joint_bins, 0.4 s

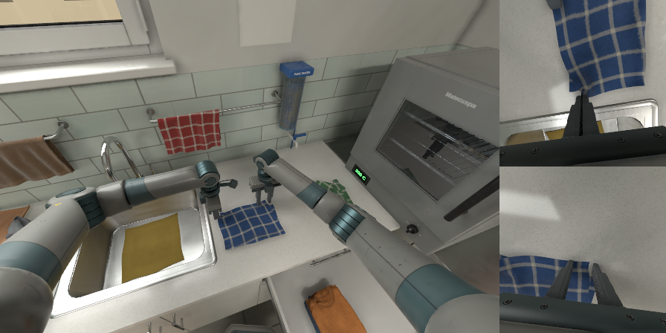R joints 48 7 -57 67 42 -93 26, 657 -32 923, 0 0 -100, 35 -94 0, 41. L joints 54 34 -78 99 60 -86 -7, 558 168 945, 0 0 -100, -94 -34 0, 2. Torso joints 942. Base. Head 3 45. Camera 137 5 1670, 70 4 -71, 5 -100 0

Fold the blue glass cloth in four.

128 126 127 128 127 127 129 54 128 128 128 128 128 128 128 0 128 128 128 128 128 128
